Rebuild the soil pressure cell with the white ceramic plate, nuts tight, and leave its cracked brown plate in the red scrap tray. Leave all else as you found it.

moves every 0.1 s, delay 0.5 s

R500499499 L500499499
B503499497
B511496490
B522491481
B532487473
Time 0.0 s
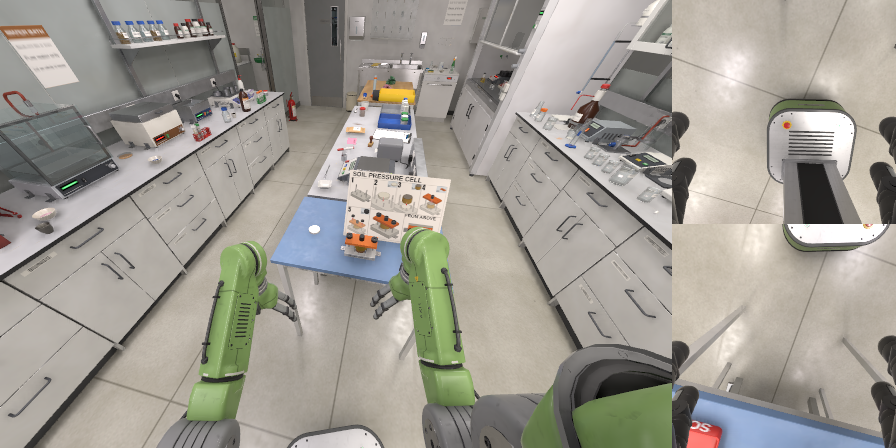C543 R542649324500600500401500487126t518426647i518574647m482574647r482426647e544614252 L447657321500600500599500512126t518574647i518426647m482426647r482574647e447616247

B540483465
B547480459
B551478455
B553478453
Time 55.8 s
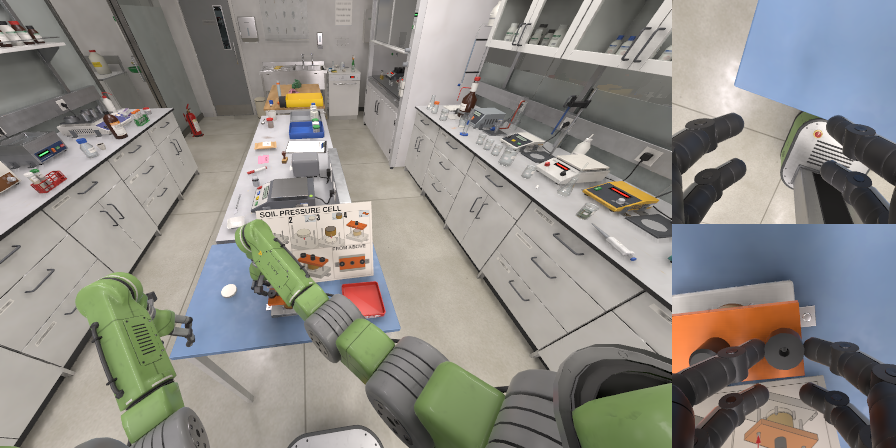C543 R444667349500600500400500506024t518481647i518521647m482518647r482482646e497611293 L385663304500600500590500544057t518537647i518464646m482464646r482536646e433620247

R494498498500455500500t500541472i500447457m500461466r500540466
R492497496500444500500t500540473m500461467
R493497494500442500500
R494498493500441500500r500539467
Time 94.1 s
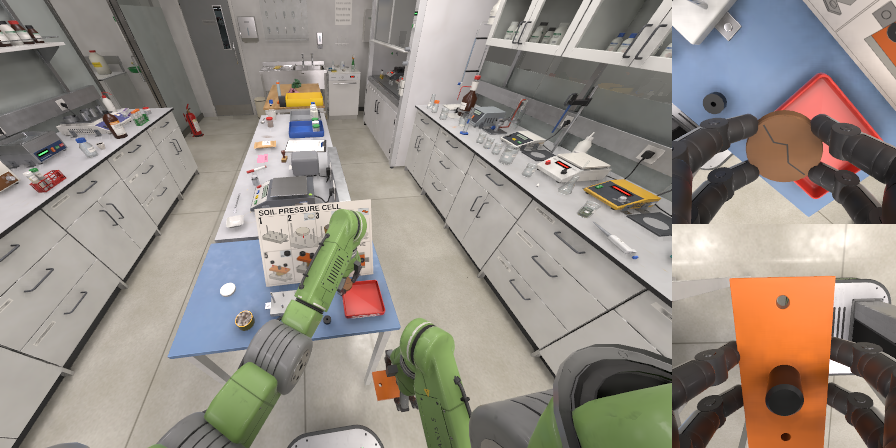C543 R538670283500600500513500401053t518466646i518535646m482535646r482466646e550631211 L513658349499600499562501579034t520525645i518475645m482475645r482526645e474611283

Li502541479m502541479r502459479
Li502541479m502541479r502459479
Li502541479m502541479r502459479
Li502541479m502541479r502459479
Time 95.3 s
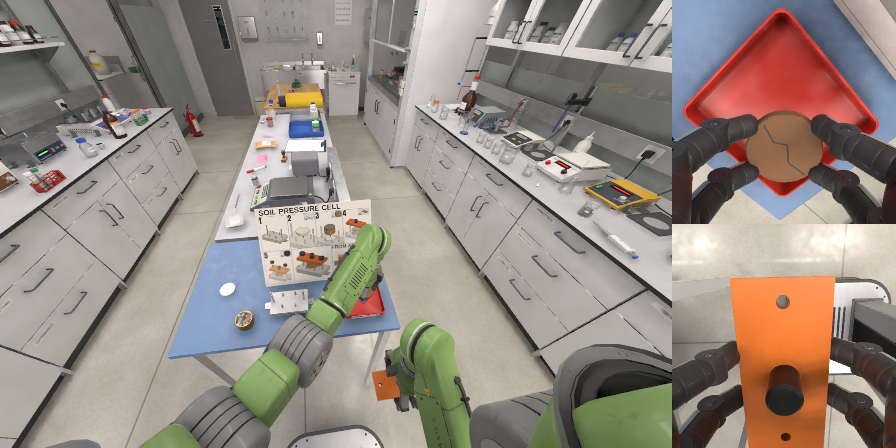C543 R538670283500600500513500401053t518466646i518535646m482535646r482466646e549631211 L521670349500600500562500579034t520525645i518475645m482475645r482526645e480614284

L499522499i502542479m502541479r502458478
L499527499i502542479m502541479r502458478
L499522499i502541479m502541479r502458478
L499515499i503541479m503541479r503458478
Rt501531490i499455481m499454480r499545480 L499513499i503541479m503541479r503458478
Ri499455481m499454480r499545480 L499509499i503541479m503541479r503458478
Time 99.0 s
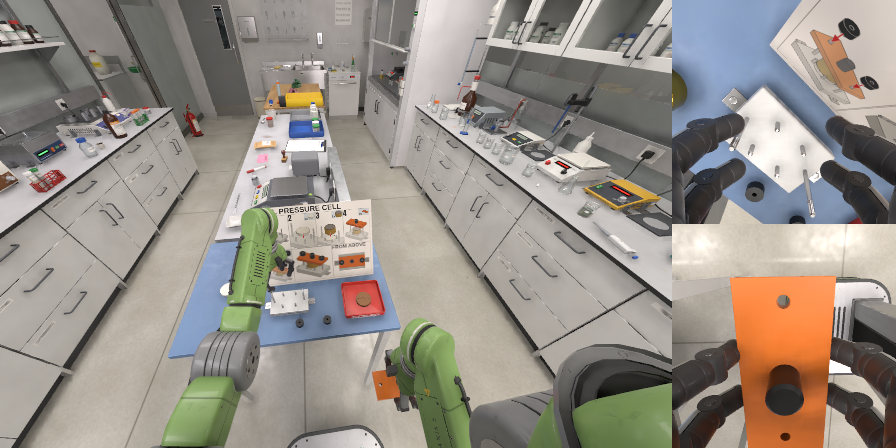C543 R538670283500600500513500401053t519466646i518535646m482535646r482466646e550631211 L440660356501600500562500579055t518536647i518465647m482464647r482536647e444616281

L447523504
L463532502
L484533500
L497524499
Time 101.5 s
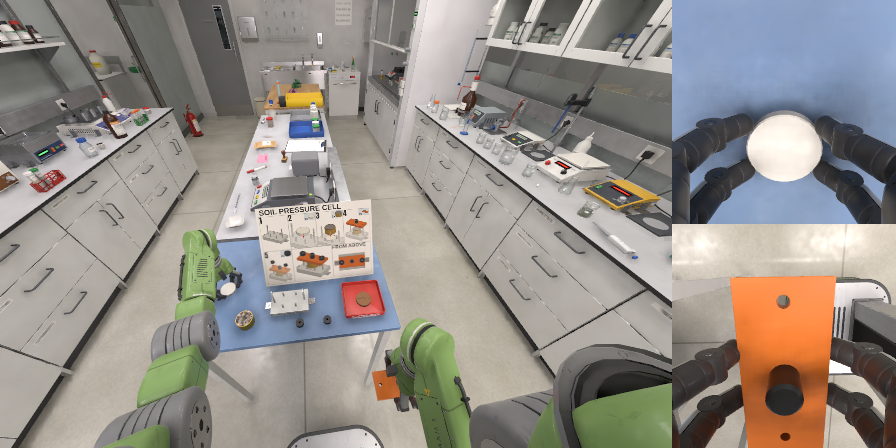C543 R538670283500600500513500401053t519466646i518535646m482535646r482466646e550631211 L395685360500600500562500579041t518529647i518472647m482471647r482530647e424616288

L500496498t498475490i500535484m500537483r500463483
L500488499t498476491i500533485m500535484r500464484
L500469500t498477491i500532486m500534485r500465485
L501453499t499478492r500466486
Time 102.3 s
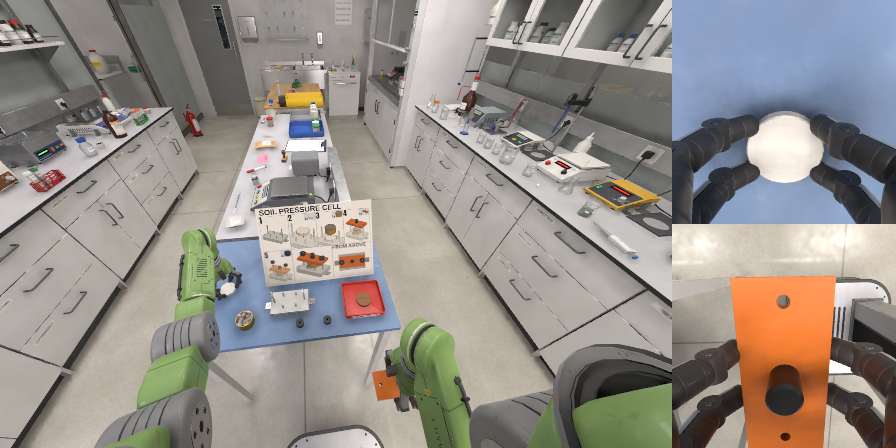C543 R538670283500600500513500401053t519466646i518535646m482535646r482466646e550631211 L395679360500600500562500579033t520525645i518475645m482475645r482527646e424615288

L557489487t498481493i501527489m501529488r501470488
L560496486i501527490m501528489r501470489
L561499486i501526490m501528489r501471489
L561499486i501527490m501528489r501471489
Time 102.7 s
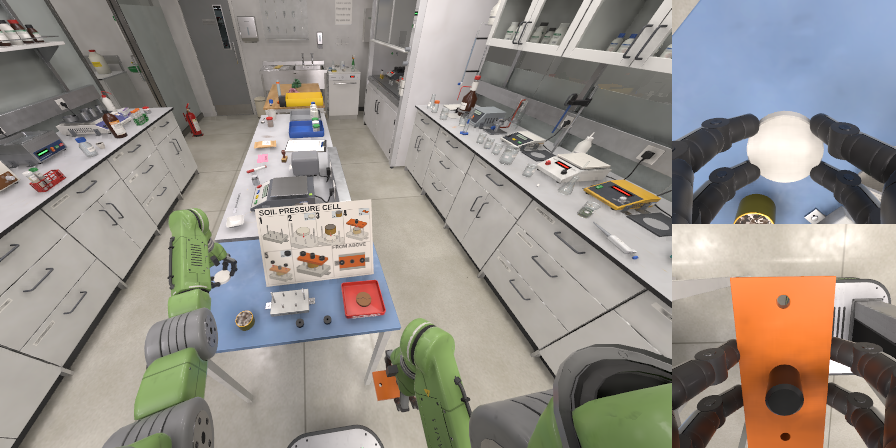C543 R538670283500600500513500401053t519466646i518535646m482535646r482466646e550631211 L399659359499600501562499579033t520524645i518475646m482476645r482527646e427610286

L560499486
L558502486i501527490m501528489r501471489
L548514488i501527489m501528489r501471489
L535527491t499481493i501527489m501528489r501471489e512515491
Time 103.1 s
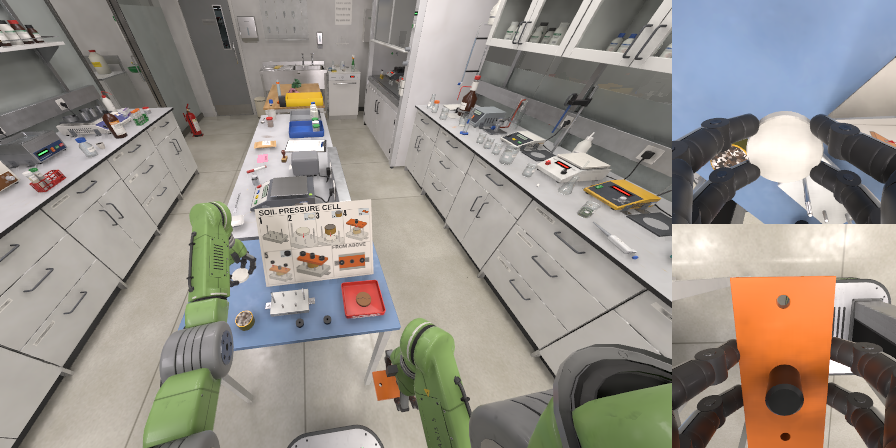C543 R538670283500600500513500401053t519466646i518535646m482535646r482466646e550631211 L426655353499600501562500579034t519525645i518475646m482475645r482527646e439613279

L519532495i501527489m501528489r501471489
L506531498i501527489m501528489r501471489
L500526499i502527489m502528489r502471489
L499521499t498482494i502527490m502527490r502472490
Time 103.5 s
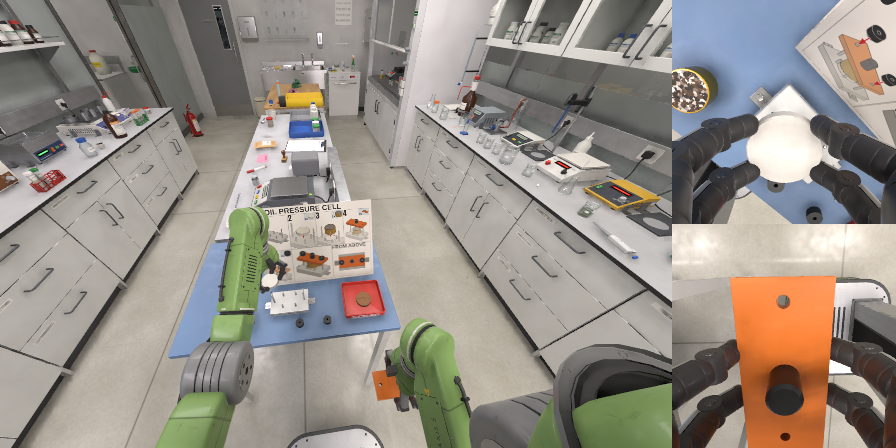C543 R538670283500600500513500401053t519466646i518535646m482535646r482466646e550631211 L448656348499600501562500579034t519525645i518475646m482475646r482527646e448617274

L500511498i502527490m502527490r502472490
L500503498i502526490m502526490r502472490
L500499499t499482494i502526490m502526490r502472490
Lt499483494i502525490m502525490r502473490
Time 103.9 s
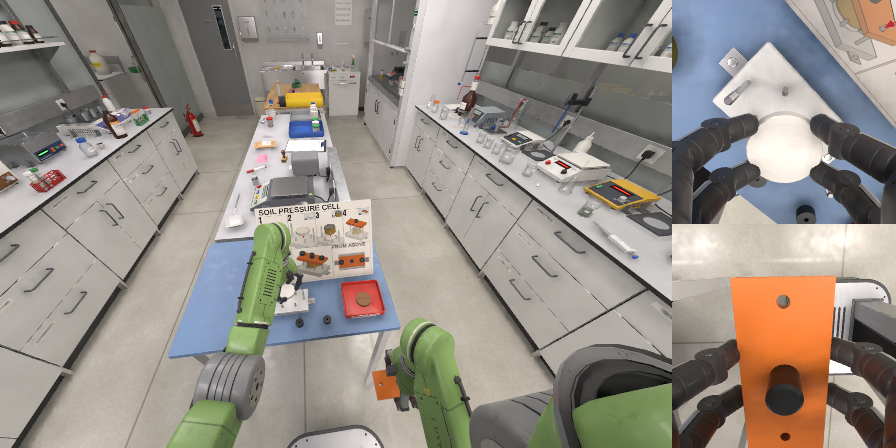C543 R538670283500600500513500401053t519466646i518535646m482535646r482466646e550631211 L455670347500600500562501579034t520525645i518475646m482476646r482527646e450623271

Lt499484494i502523491m502523491r502475491
L500502499t499485495i502523492m502522492r502476492
L500505498i502522492m502522492r502476492
L500508498i502523492m502522492r502475492
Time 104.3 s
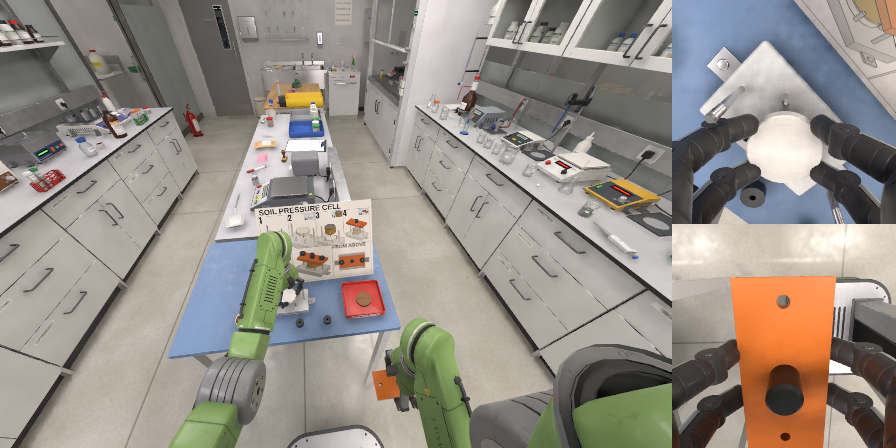C543 R538670283500600500513500401053t519466646i518535646m482535646r482466646e550631211 L455673347500600500562500579034t519525646i518475646m482476646r482527646e449625271

L500510499i502523492m502522492r502475492
L500511499i502523492m502522492r502476492
L500510499i502523492m502522492r502476492
L500505499i502523492m502523492r502476492
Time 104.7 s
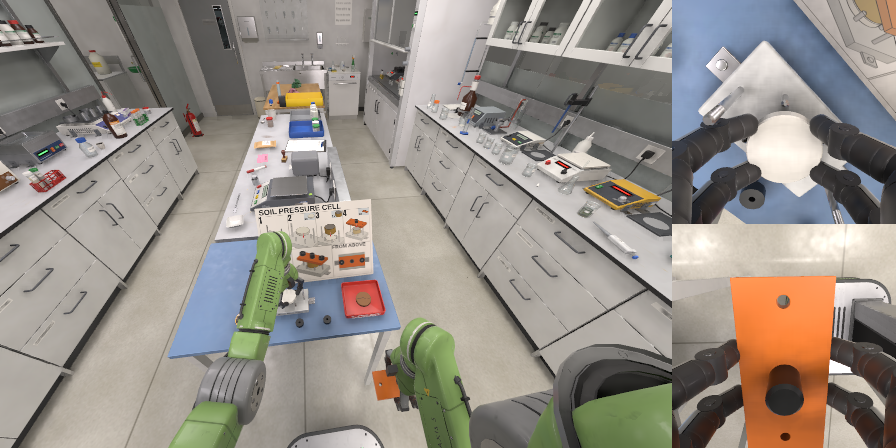C543 R538670283500600500513500401053t519466646i518535646m482535646r482466646e550631211 L455675346500600500562500579034t519524646i518475646m482477646r482527646e449625271

L500501499i502523492m502523492r502475492
Lt498484495i502523492m502524491r502475492
Lt498483494i503524491m503525490r503474491
Lt499487496i502518494m502519493r502480494
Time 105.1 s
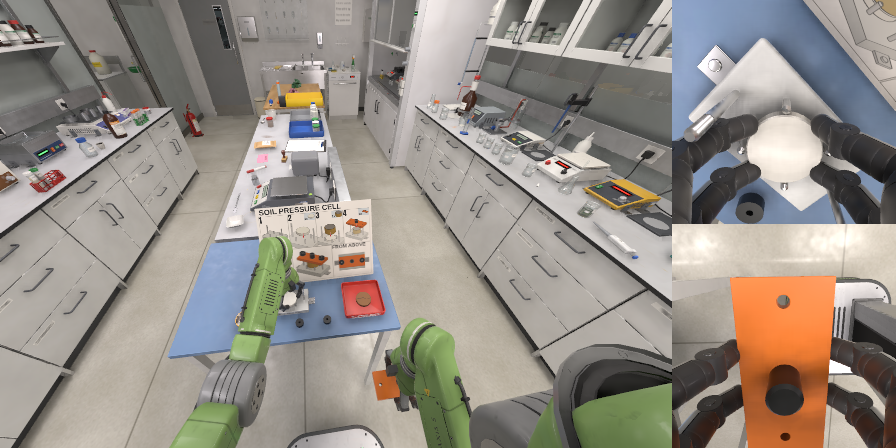C543 R538670283500600500513500401053t519466646i518535646m482535646r482466646e550631211 L455679346500600500562500579035t519525646i518475646m482476646r482527646e449627270

Lt500495499i501506499m501507499r501493499
Lt500501500i500499500m500501500r500501500
Lt500501500i500499500m500499500r500501500
L500500499t500501500i500499500m500499500r500502500
L500499499t500501500i500498500m500499500r500502500
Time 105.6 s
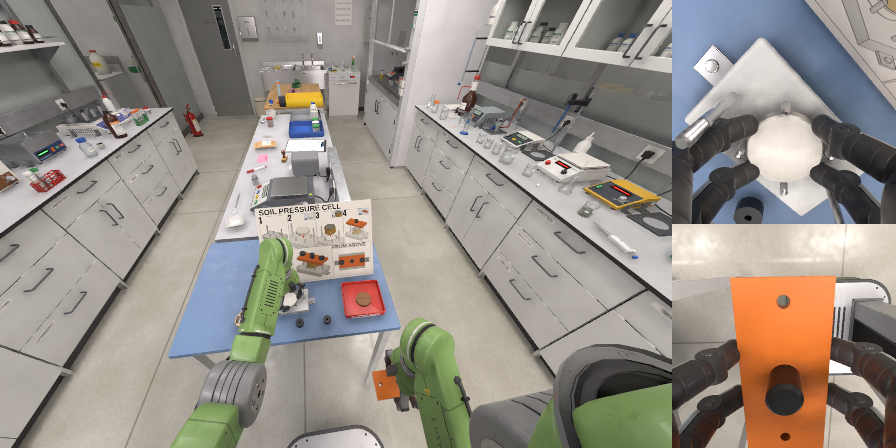C543 R538670283500600500513500401053t519466646i518535646m482535646r482466646e550631211 L455680346500600500562500579035t519526646i518475646m482474646r482527646e449627270

L500497499t500505500i500494500m500494500r500505500
L500484499t499508500i500491500m500491500r500508500
L499470499t499503500i500497500m500495500r500503500
L495458497t499504500i500496500m500495500r500503500
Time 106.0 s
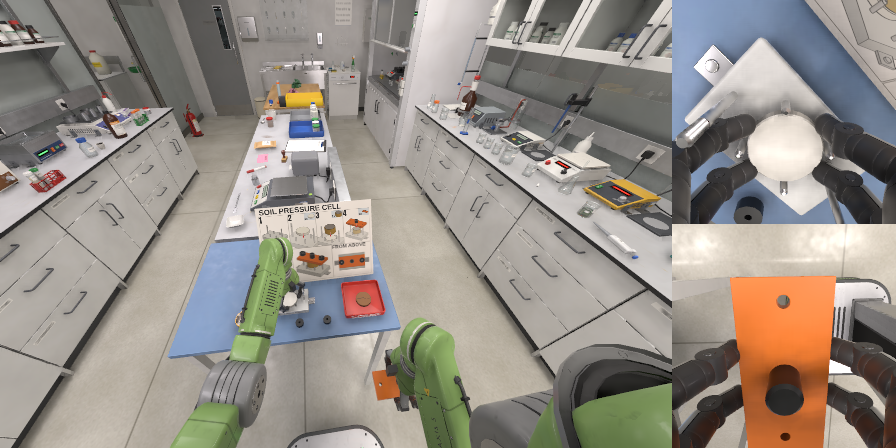C543 R538670283500600500513500401053t519466646i518535646m482535646r482466646e550631211 L455680346500600500562500579040t520528646i518472646m482473646r482529646e449627270

L488455493m500498500
L472464486t500502500
L457480478
L449491474
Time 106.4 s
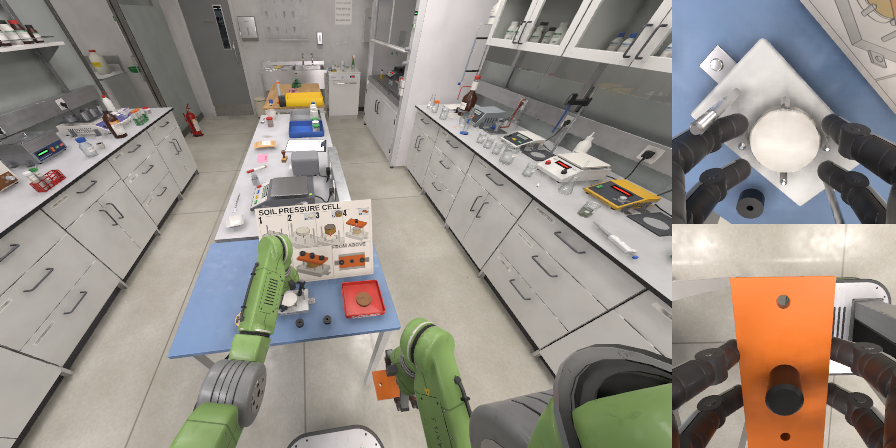C543 R538670283500600500513500401053t519466646i518535646m482535646r482466646e550631211 L455671346500600500562500579052t519534646i518466646m482466646r482535646e449625270

L448499473
L451509475
L459517478
L474523486
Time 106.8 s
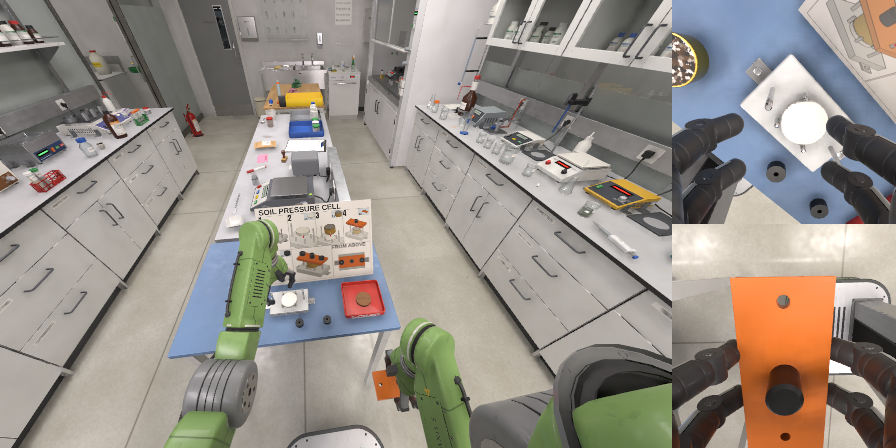C543 R538670283500600500513500401053t519466646i518535646m482535646r482466646e549631211 L444658341500600501562499579057t519536646i518464646m482464646r482536646e445618266

L488523494
L497514498
L500504499500499500500
hold
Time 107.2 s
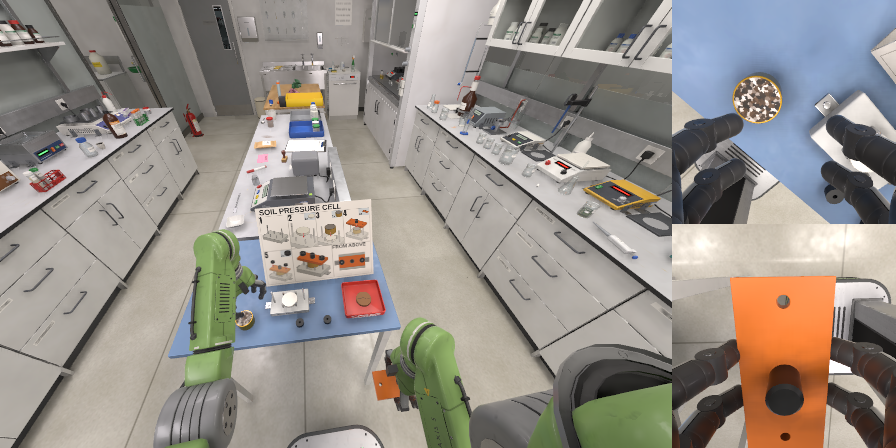C543 R538670284500600500513500401053t519466646i518535646m482535646r482466646e550631212 L424661331501600501562499579057t519536646i518464646m482464646r482536646e441620258

hold
hold
hold
L501499499
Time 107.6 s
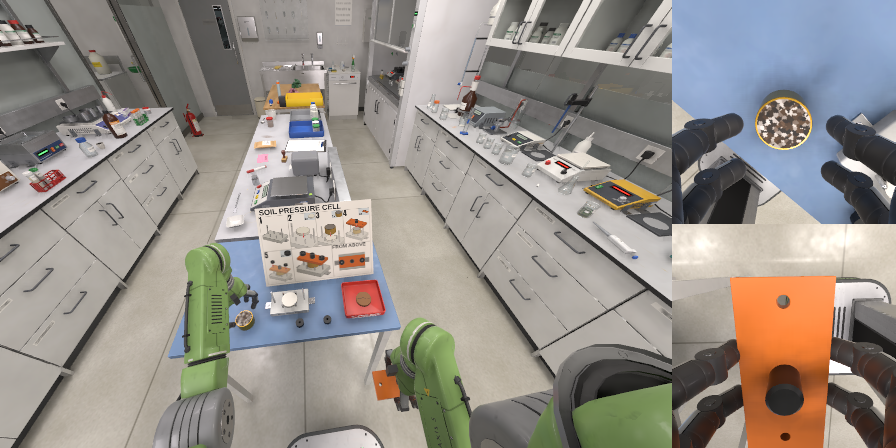C543 R538670283500600500513500401053t519466646i518535646m482535646r482466646e550631211 L421668329500600500561500579057t519536646i518464646m482464646r482536646e440623257

hold
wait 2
L500512499
L500523499
L500528499
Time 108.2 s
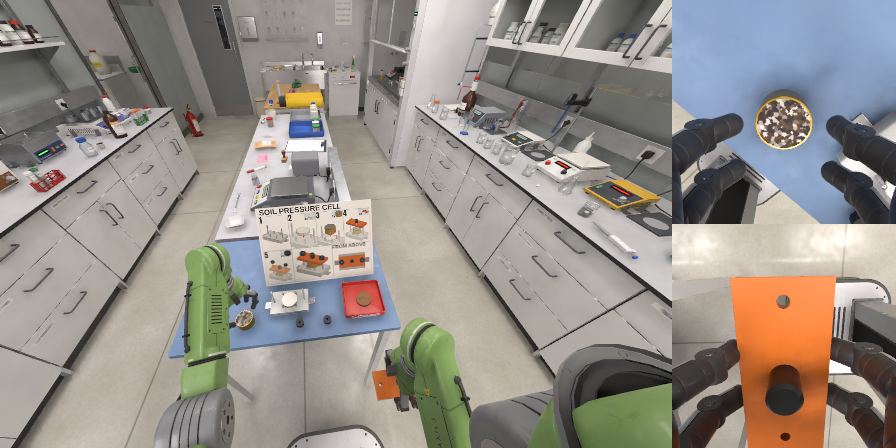C543 R538670283500600500513500401053t519466646i518535646m482535646r482466646e550631211 L421668329500600500561500579057t519536646i518464646m482464646r482536646e440623257

L500527499t500497500i500502500m500503500r500498500
L500518499t500492500i500508500m500508500r500492500
L501508499t500496500i500507500m500507500r500493500
Lt500479494i500530491m500530491r500470491
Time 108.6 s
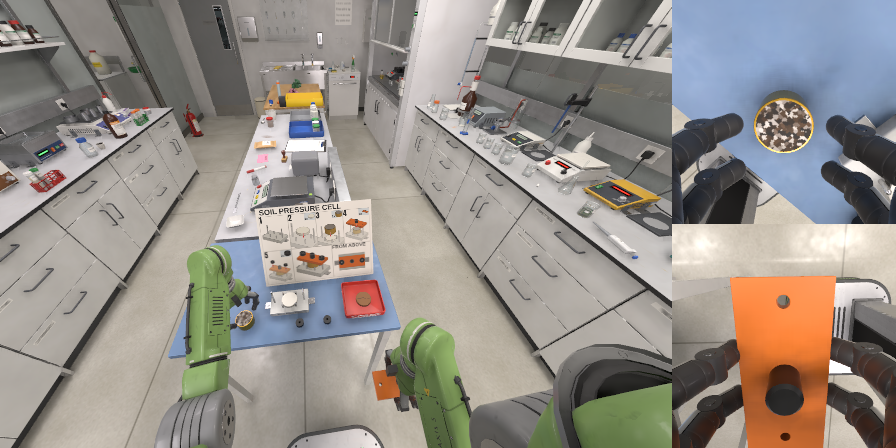C543 R538670283500600500513500401053t519466646i518535646m482535646r482466646e550631211 L421674329501600500561500579057t519536646i518464646m482464646r482536646e440626256

Lt500497500i500502500m500502500r500498500
Lt500493499i500510498m500509498r500491498
Lt499474491i500536485m500535485r500464485
Lt499458478i500555464m500554464r500446464
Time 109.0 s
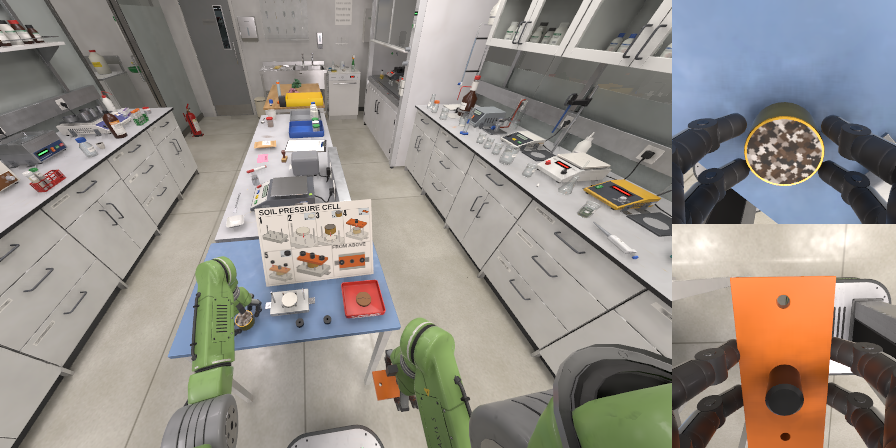C543 R538670283500600500513500401053t519466646i518535646m482535646r482466646e550631211 L421681329501600500561500579046t519531646i518469646m482470646r482531646e440629255

Lt499458476i500555461m500554462r500445462
Lt499463481i500550469m500549470r500451470
Lt499468485i500545475m500544475r500456476
Lt499472488i500541479m500540479r500460480
Lt499474490i500539482m500537482r500463483
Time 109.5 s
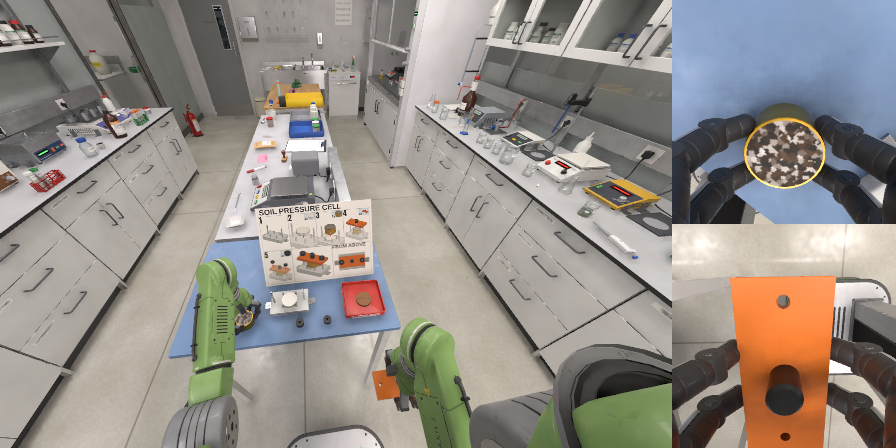C543 R538670283500600500513500401053t519466646i518535646m482535646r482466646e550631211 L421681329500600500561500579036t519526646i518474646m482476645r482525645e440629255

L500498499t499475490i500537483m500536483r500465484
Lt499476491i500536484m500534484r500466485
Lt499477491i500535485m500533485r500467485
Li500534486m500533486r500467486
Lm500532486r500468486
Lt499478492
L500496499
L500491499
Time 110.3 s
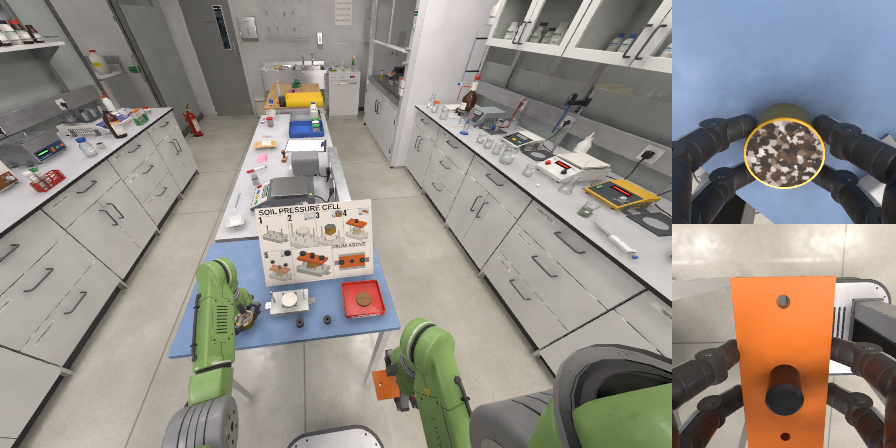C543 R538670283500600500513500401053t519466646i518535646m482535646r482466646e550631211 L421681329500600500561500579037t519526646i518474646m482475646r482525646e440629255

L505479499
L515462497i500533486r500469487
L531459496
L551472496
L561485504
L559490520499501500500
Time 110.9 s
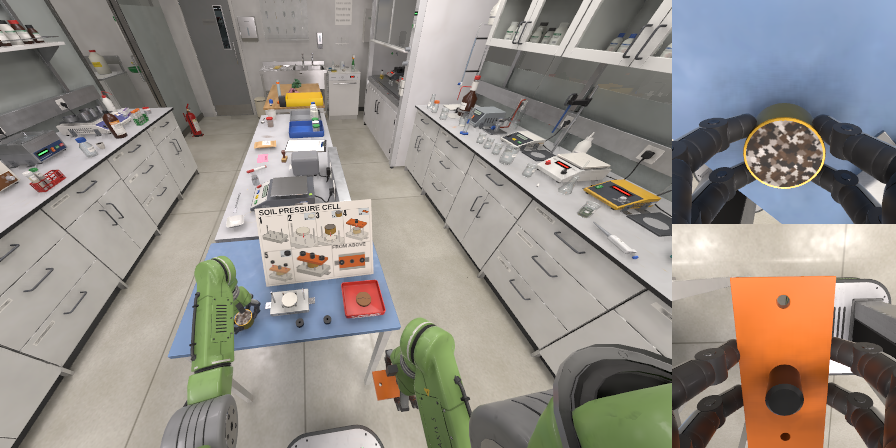C543 R538670283500600500513500401053t519466646i518535646m482535646r482466646e550631211 L423675329500600500561500579037t519526646i518474646m482475646r482525646e441628255

L546495535m501531487
L531501545
L517509538
L507516518
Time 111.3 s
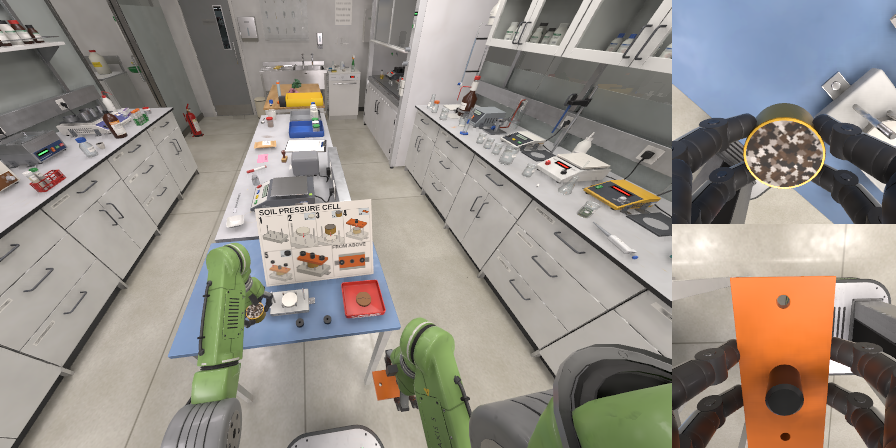C543 R538670284500600500513500401053t519466646i518535646m482535646r482466646e550631212 L441665329500600501561500579037t519526646i518474646m482475646r482525646e445623255

L501515502
L499506497
hold
hold
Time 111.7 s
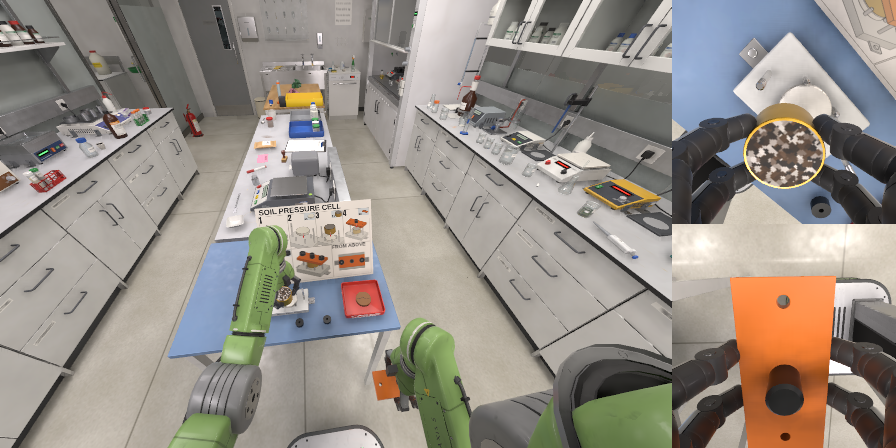C543 R538670283500600500513500401053t519466646i518535646m482535646r482466646e550631211 L455666345500600499562501579037t519526646i518474646m482475646r482525646e449621271

hold
hold
Ri501455482m501454480r501545479
L500500499
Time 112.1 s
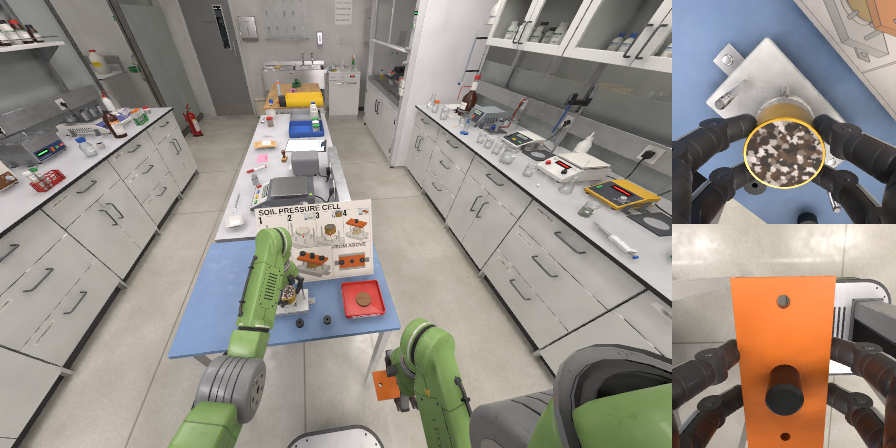C543 R538669283500600500513500401053t519466646i518535646m482535646r482466646e550631211 L456670346500600500562500579037t519526646i518474646m482475646r482525646e450623271

hold
hold
hold
hold
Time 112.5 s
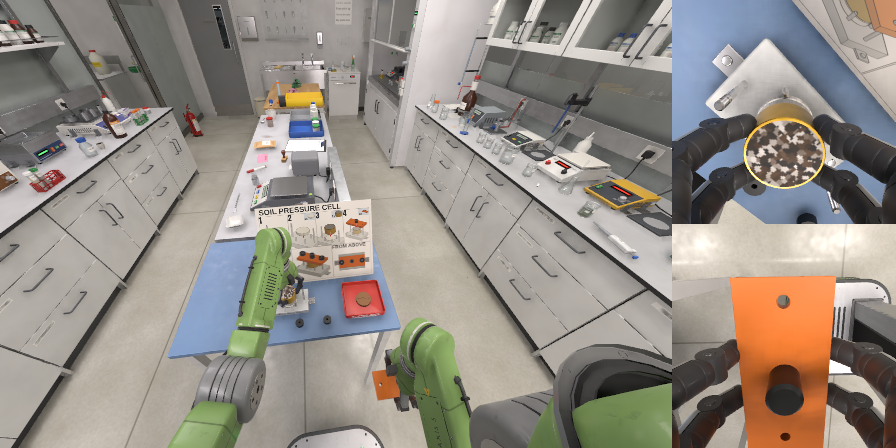C543 R538670283500600500513500401053t519466646i518535646m482535646r482466646e550631211 L456670346500600500562500579037t519526646i518474646m482475646r482525646e450623271

L500501500
L500504499
L500507499
L499508499
L499504499
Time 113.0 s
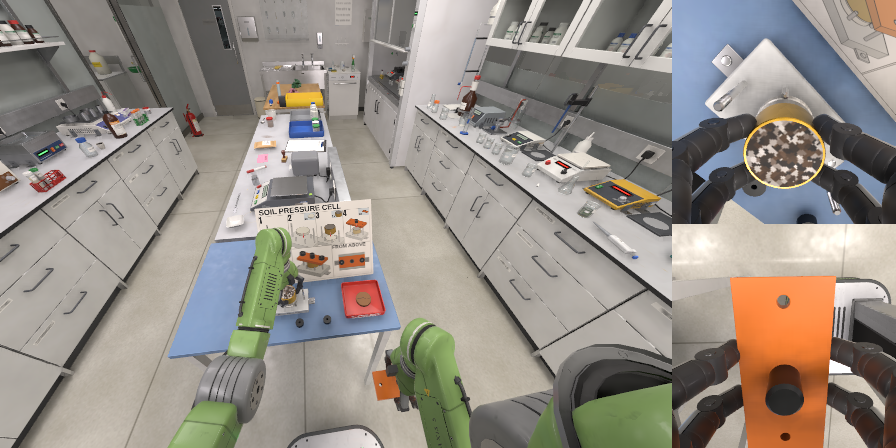C543 R538670283500600500513500401053t519466646i518535646m482535646r482466646e550631211 L456670346500600500562500579037t519526646i518474646m482475646r482525646e450623271

hold
L500499499
hold
Lt499484495i501525491m501524491r501476492
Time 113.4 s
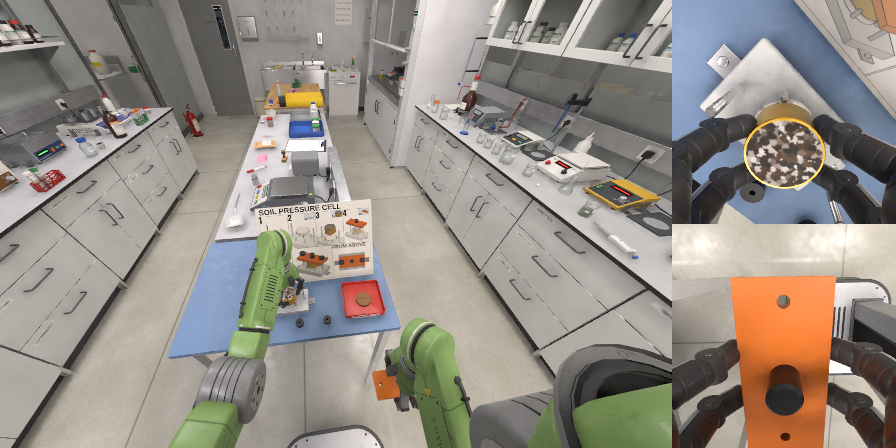C543 R538670283500600500513500401053t519466646i518535646m482535646r482466646e550631211 L456673346500600500562500579037t519526646i518474646m482475646r482525646e450625271

Lt500494499i500509498m500509498r500491498
Lt500501500i500499500m500499500r500501500
Li500499500m500499500
Lt500501500i500499500m500499500r500501500
L500499499t500502500i500499500m500499500r500501500
L500497499t500505500i500495500m500493500r500506500
L500490499t499509500i500492500m500490500r500509500
R498499501 L500482499t499506500
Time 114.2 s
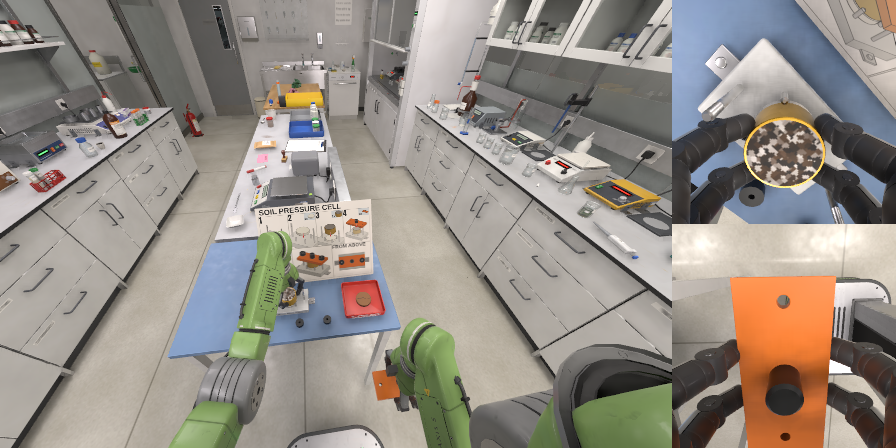C543 R538670283500600500513500401053t519466646i518535646m482535646r482466646e550631211 L456674346500600500562500579042t520529646i518471646m482473646r482528646e449625271

R487498509 L500474498t499502500i500496500m500496500r500504500
R473496519 L497471496i500499500
R460493530 L481478487
R451492537 L462488476
R446491540 L450497468
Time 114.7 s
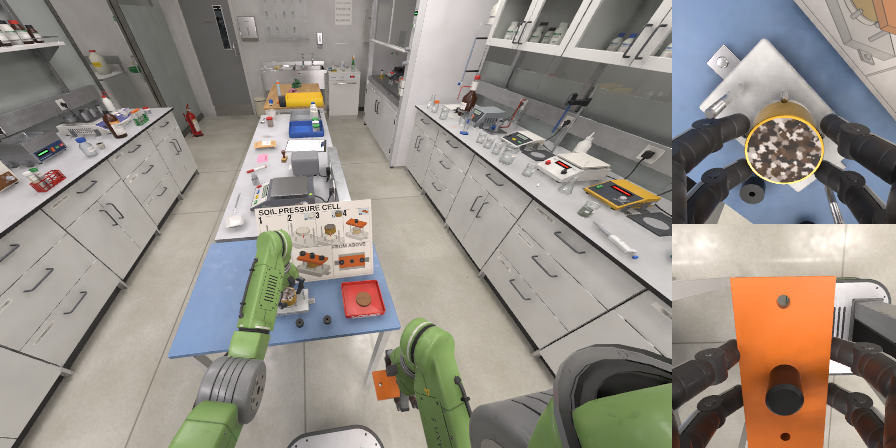C543 R538670284500600500513500401053t519466646i518535646m482535646r482466646e550631212 L456669347500600500562500579056t519537646i518465646m482465646r482535646e450623271

R444490540 L444503463
R445490540 L443506462
R447490540 L444506462
R448490540t499531490i501455482m501454480r501545479 L444506462
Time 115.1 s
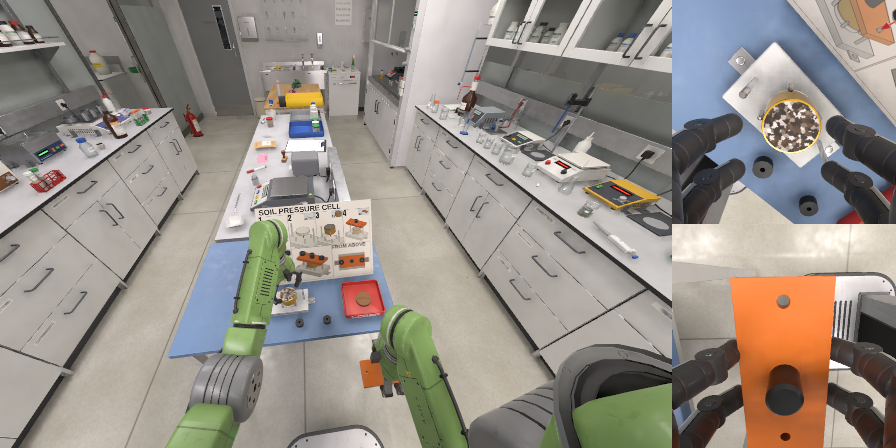C543 R524668294500600499513499401053t519466646i518535646m482535646r482466646e550632230 L450661343500600500562500579057t518536646i518463646m482464646r482536646e446619267

R448491541i501455482m501454480r501545479 L444507462
R447491541i501455482m501454480r501545479 L445507463
R447490541 L448507465
R447490540 L461512473
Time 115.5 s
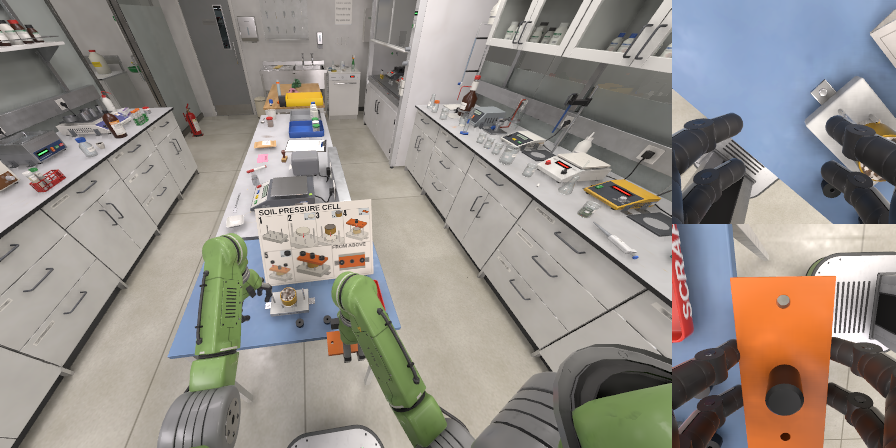C543 R501665311501600499513499401053t519466646i518535646m482535646r482466646e538629254 L427662328501600501562499579057t518536646i518463646m482464646r482536646e441621253

R450491539 L476516483
R459497532 L490511492
R472504524502500502500 L498504496
R487507512
